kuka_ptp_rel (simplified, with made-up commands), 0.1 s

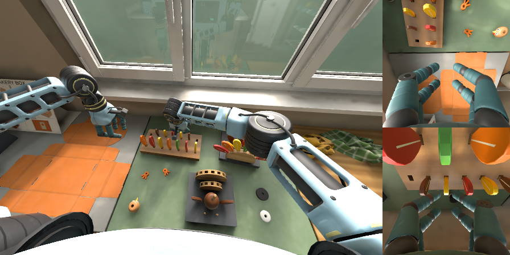R joints 79 -10 -100 57 -115 72 167, 543 101 99, 34 -2 -94, 6 100 0, 20, tips 19 -18 131, 19 19 131, -19 19 131, -19 -19 131. L joints 103 79 -101 117 -87 90 -143, 412 338 221, 0 0 -100, -100 1 0, 24, tips 19 20 131, 19 -20 131, -19 -20 131, -19 20 131. Torso joints 690. Base. Camera 129 9 634, 62 6 -78, 9 -100 0

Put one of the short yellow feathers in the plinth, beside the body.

R: PTP_REL {A1 -0.19, A2 -0.04, A3 -0.10, A4 -0.12, A5 -0.12, A6 -0.16, A7 0.03}
R: GRIP(11.5)
R: SET_thumb({thumb_x 0.0, thumb_y 1.9, thumb_z 0.0})
R: SET_index({index_x 0.0, index_y -1.4, index_z 0.0})
R: SET_middle({middle_x 0.0, middle_y -1.4, middle_z 0.0})
R: SET_ring({ring_x 0.0, ring_y 1.4, ring_z 0.0})
L: GRIP(24.2)
